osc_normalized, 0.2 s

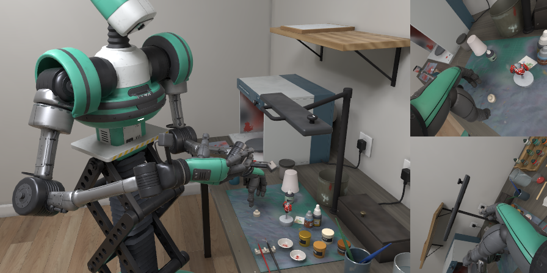R 452 -74 366, -19 97 15, 94 23 -26, 96, tips 15 -12 123, 21 106 124, 4 106 125, -13 107 122, -28 104 102. L 401 175 73, 2 -1 -100, 9 -100 1, 59, tips 15 -9 125, 23 -84 126, 6 -83 126, -10 -40 66, -21 -39 59. Camera 890 -748 708, -56 74 -37, 81 59 -4

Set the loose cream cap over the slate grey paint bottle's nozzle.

[0.000, 0.000, 0.000, 0.000, 0.000, 0.000, -1.00, 0.000, 0.000, 0.000, 0.000, 0.000, 0.000, 0.000, 0.000, 0.000, 0.000, 0.000, 0.000, 0.000, 0.000, 0.000, -0.004, -0.005, -0.014, -0.004, 0.007, -0.006, -0.12, 0.000, -0.011, 0.000, 0.000, 0.007, 0.000, 0.000, 0.000, 0.000, 0.000, 0.000, 0.000, 0.000, 0.000, 0.000]
